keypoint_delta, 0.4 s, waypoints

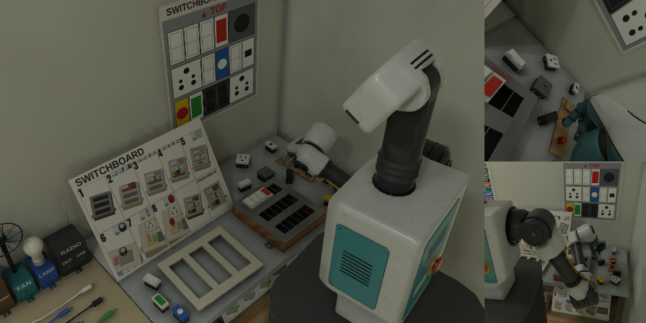R 187 947 1149, 24 96 15, -55 1 83, 35, tips 15 12 124, 15 81 126, 6 43 74, -10 40 66, -21 38 59. Base. Camera 1051, 0 63 78, 100 0 0

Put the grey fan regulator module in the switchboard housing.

R435503573456509479450508463t500499500i500500500m500500500l500500500 B500500500
